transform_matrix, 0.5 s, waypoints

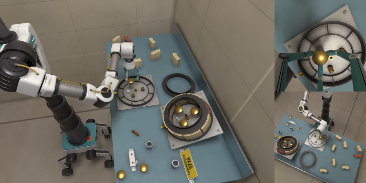R 523 112 86, 0 0 -100, 47 -88 0, 43, tips 0 -28 199, 24 13 199, -24 14 199. Base. Camera 448 -791 1086, 8 62 -78, 98 -18 -4
matrix: 0.882 0.470 -0.002 0.523 0.470 -0.882 0.001 0.112 -0.001 -0.001 -1.000 0.086; gripper: 0.043; thumb: 0.000 -0.028 0.199; index: 0.024 0.013 0.199; middle: -0.024 0.014 0.199
base: 0.000 0.000 0.000

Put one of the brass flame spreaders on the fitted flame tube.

matrix: 0.882 0.471 0.004 0.522 0.471 -0.882 0.004 0.113 0.006 -0.001 -1.000 0.070; gripper: 0.028; thumb: 0.000 -0.017 0.196; index: 0.007 0.004 0.194; middle: -0.008 0.006 0.194
